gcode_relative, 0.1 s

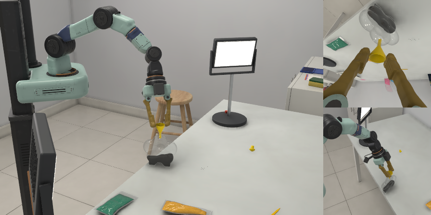R 345 -320 153, -3 -48 -88, 100 -6 0, 29. Camera 39 -1380 622, 26 90 -35, 96 -28 1

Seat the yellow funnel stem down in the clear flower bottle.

G91 G1 X0.0 Y0.0 Z0.0 A0.0 B0.0 C0.0 S56.2
